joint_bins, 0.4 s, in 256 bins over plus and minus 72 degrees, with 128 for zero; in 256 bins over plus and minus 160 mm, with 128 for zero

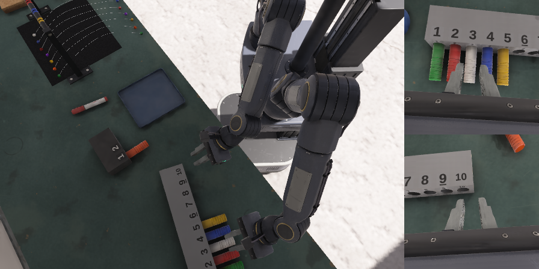R joints -78 73 -12 65 140 -45 80, 365 364 79, 62 19 -76, 30 -96 0, 23. L joints 49 11 -31 105 58 41 75, 269 624 89, 58 18 -80, 29 -96 0, 26. Torso joints 483. Camera 360 611 987, -2 -34 -94, -100 3 1

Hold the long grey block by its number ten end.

132 135 128 122 127 130 127 53 128 132 130 128 134 124 124 60 128
